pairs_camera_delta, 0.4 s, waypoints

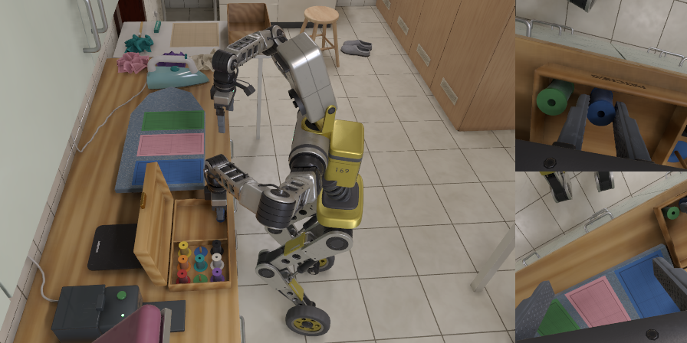R -103 -176 1411, -3 71 70, -18 69 -70, 110. L -123 133 1406, -2 71 70, 8 70 -71, 27. Base. Camera 1128, 3 -71 -70

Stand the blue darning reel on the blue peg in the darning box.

R: position x=+0 y=+0 z=+0 | L: position x=+0 y=-7 z=-7 grip=-6 | base forward=+0 left=+0 turn_left=+0.0
